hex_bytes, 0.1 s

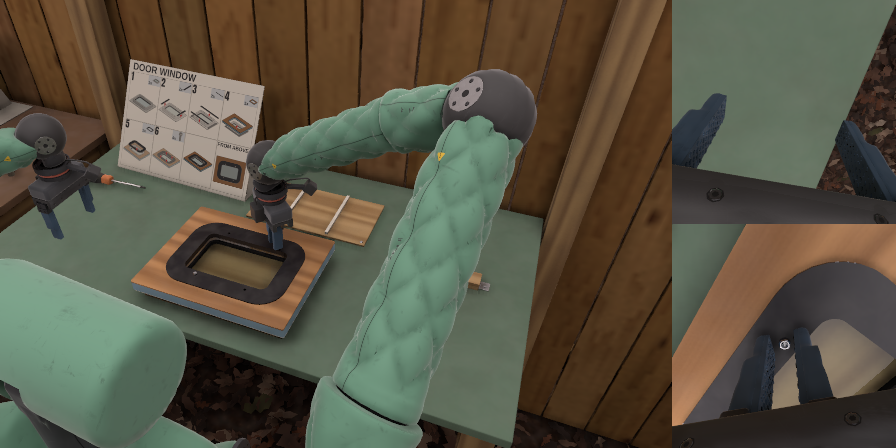R -131 801 901, 0 100 0, 47 0 -88, 17. L -569 748 908, 0 100 0, -36 0 -93, 88. Base. Camera 870, 0 64 77, 100 -1 0

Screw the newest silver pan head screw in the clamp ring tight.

800801800816809570D8780080080080080080033A800800800
